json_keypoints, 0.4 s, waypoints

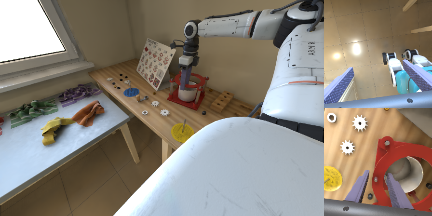R 411 -532 139, 0 0 -100, 22 -98 0, 46. L 257 271 308, 0 0 -100, 0 -100 0, 128. Base. Head -46 43. Camera 128 -59 465, 51 -52 -68, -72 -70 0
{"right": {"points": [410.5, -531.7, 259.2, 403.5, -499.9, 139.1, 418.0, -564.1, 139.3]}, "left": {"points": [256.9, 270.6, 428.0, 256.9, 196.5, 308.0, 256.9, 344.5, 308.0]}, "base": [0.0, 0.0, 0.000], "head": [-0.798, 0.750]}

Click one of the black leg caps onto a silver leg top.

{"right": {"points": [406.7, -531.0, 288.9, 400.4, -499.9, 168.6, 414.9, -564.1, 169.2]}, "left": {"points": [256.9, 270.5, 428.1, 256.9, 196.5, 308.1, 256.9, 344.5, 308.1]}, "base": [0.1, 0.0, 0.000], "head": [-0.797, 0.750]}
